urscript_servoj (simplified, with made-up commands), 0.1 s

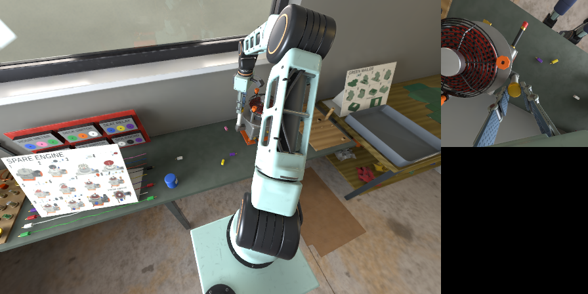R joints 33 44 21 77 -16 63 -54, 580 -206 1014, 0 0 -100, -69 72 0, 31. Torso joints 410. Base. Camera -14 112 1539, 58 -20 -79, -33 -94 0
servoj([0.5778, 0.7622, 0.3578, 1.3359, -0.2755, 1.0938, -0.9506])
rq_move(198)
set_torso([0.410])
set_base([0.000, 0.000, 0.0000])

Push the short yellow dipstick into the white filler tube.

servoj([0.5730, 0.7957, 0.3479, 1.3471, -0.2856, 1.0531, -0.9448])
rq_move(255)
set_torso([0.409])
set_base([0.000, 0.000, -0.0001])
